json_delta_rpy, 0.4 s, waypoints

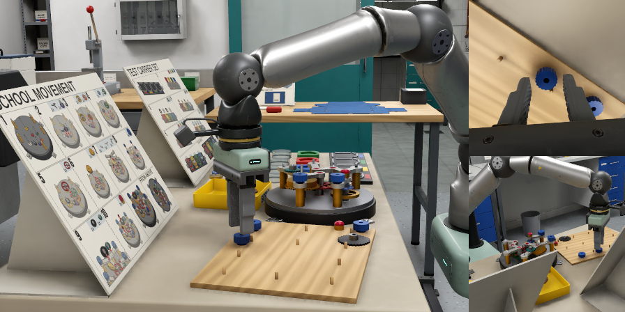R 518 425 43, 0 0 -100, 49 -87 0, 34. Base. Camera 410 1383 337, 12 -97 -19, -99 -12 -2

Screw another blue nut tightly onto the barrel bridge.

{"arm": {"position": {"x": -0.8, "y": 0.4, "z": -19.2}}}
